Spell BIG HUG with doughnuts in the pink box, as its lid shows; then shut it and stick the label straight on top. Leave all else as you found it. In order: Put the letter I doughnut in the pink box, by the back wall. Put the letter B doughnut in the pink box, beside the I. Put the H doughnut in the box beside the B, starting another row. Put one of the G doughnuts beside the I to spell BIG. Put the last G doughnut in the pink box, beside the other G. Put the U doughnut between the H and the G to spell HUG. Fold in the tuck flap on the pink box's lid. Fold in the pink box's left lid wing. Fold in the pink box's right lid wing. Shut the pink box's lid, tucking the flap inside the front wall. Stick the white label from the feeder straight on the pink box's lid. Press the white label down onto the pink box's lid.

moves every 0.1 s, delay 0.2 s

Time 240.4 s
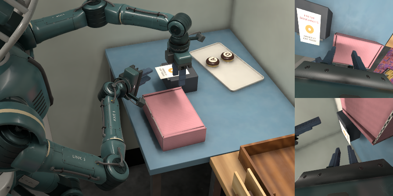C540 R494735563561521576475597493023e466734447 L520727544503600501530500404051e450678574

L500500500500500500496
hold
L500500500500500500496
hold
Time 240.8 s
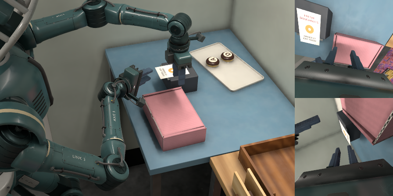C540 R494735563561521576475597493023e466734447 L520727544503600501530500404043e450678574

L500500500500500500496
hold
L500500500500500500496
hold
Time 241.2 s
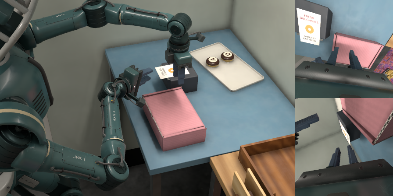C540 R494735563561521576475597493023e466734447 L520727544503600501530500404035e450678574

L500500500500500500496
hold
R502503502500501500500
R506510507
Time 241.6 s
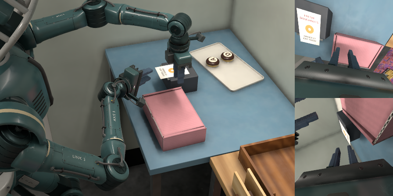C540 R494735563561521576475597493023e466734447 L520727544503600501530500404027e450678574

R510516513500502500500
R514520517500503500500
R515517519500502500497 L500500500500500500497
R515510518
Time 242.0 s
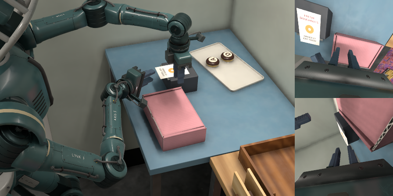C540 R497739567563521575475597493023e464734450 L520727544503600501530500404027e450678574

R513503516
R512501515
R509501511
hold
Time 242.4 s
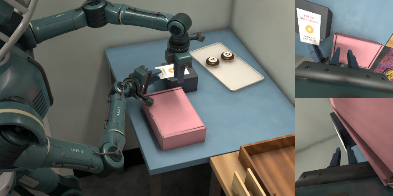C540 R503743574564521574475597494020e462733458 L520727544503600501530500404024e450678574

hold
R500499499500501500497
R500500500
R500500500500500500497
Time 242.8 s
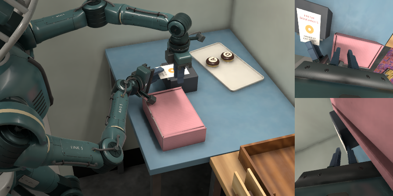C540 R505743576564521574475597494020e462731461 L520727544503600501530500404024e450678574

R500500500500500500497
R500500500500500500497
R500500500500500500497
R500500500500500500497
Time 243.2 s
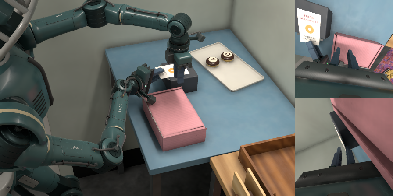C540 R505743576564521574475597494013e461732461 L520727544503600501530500404024e450678574

R500500500500500500497
hold
R500500500500500500497
hold
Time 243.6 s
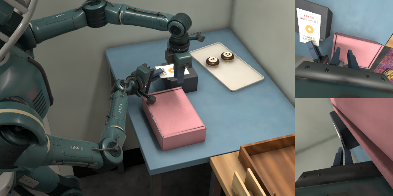C540 R505743576564521574475597494007e461732461 L520727544503600501530500404024e450678574

hold
hold
hold
hold
R500494500
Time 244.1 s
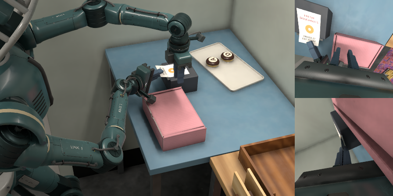C540 R505743576564521574476597494000e461731461 L520727544503600501530500404024e450678574

R501486500
R502475501
R501470499
R495469492503500500500e511492490
R488475482506500499500
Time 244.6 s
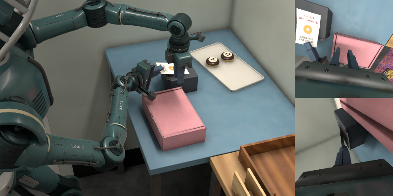C540 R506738576564521574475597494000e463729461 L520727544503600501530500404024e450678574

R479485470509499499500
R475495461510499500500
R476501455508499501500
R481503453504499502500
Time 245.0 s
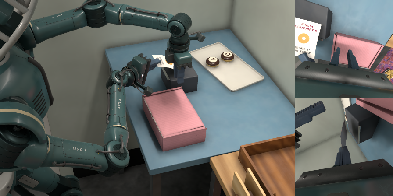C540 R501727570564515575476597501000e466730454 L520727544503600501530500404024e450678574

R491504451499499503500
R502504449494498503500
R512503450491498501500e516481448
R519503451491498499500
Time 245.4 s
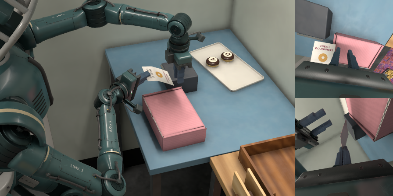C540 R493728550562513577473596506000e464738435 L520727544503600501530500404024e450678574

R524504456493499498500
R526504462496499497500
R523502473
R517502484499499499500
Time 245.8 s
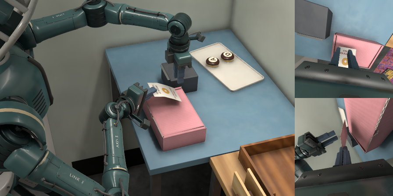C540 R499729530560521577473596494000e469730414 L520727544503600501530500404024e450678574

R510501493
R504501498
hold
hold
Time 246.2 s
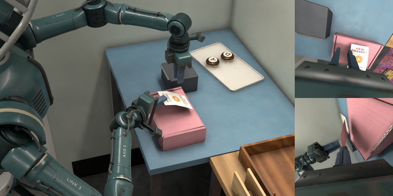C540 R507730522560522577475597492000e469726405 L520727544503600501530500404024e450678574

R499508501500501500500 L501502495
R497516501500502500500 L502504490
R496521500 L505507483
R495520499 L507509477
